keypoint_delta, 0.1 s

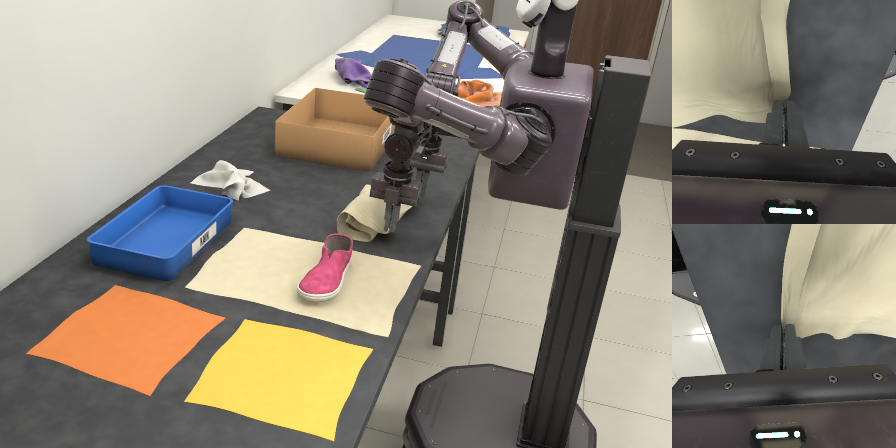R 272 809 1812, -3 100 1, -95 -3 30, 2. L 176 801 1584, -4 100 1, 95 4 -30, 3. Base. Camera 845, 3 45 89, 100 -6 0

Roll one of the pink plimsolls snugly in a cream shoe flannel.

R498509501494499501503499498 L490512503504499499495499502 B500500500
